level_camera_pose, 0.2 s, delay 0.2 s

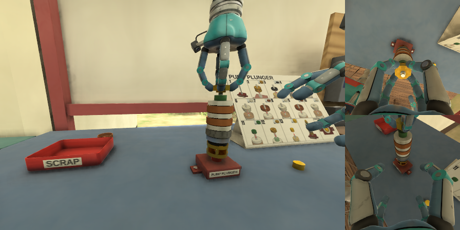R 230 28 198, -67 64 37, 74 54 41, 96, tips 0 -55 123, 55 0 123, 0 55 123, -55 0 123. L 103 -19 268, -1 100 1, 27 -1 96, 27, tips 0 19 122, 17 0 123, 0 -21 123, -23 0 122. Base. Head 8 10. Camera 178, 0 17 99, 100 0 0
R557507300433564537574554541096t500500500i500500500m500500500r500500500 L526495317499600501527499596027t500500500i500500500m500500500r500500500 B500500500 E500500

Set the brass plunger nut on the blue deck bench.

R558507299433564537574554541096i501500500 L527495316499600501442499581012t500480488i471499480m501531481r528499484
